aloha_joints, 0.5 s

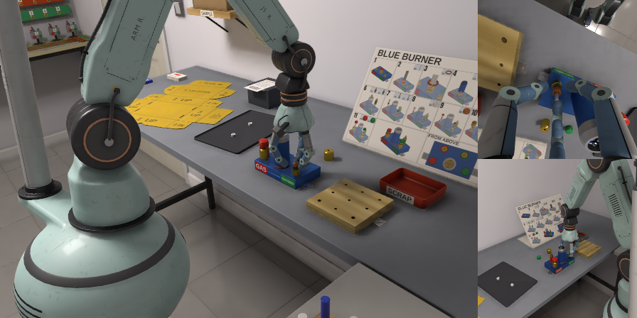R joints 23 18 121 5 35 -99, 359 -159 927, -1 0 -100, 31 95 0, 33, tips 0 -25 146, 21 12 147, -21 12 146. Torso joints 276. Base. Camera -367 -664 1404, 64 61 -46, 65 -75 -9
[0.403, 0.315, 2.110, 0.094, 0.602, -1.736, 0.23, 0.000, -0.025, 0.146, 0.021, 0.012, 0.147, -0.021, 0.012, 0.146, 0.276, 0.000, 0.000, 0.000]

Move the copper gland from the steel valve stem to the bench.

[0.402, 0.321, 2.112, 0.094, 0.592, -1.735, 0.17, 0.000, -0.021, 0.146, 0.016, 0.010, 0.147, -0.017, 0.010, 0.146, 0.276, 0.000, 0.000, 0.000]
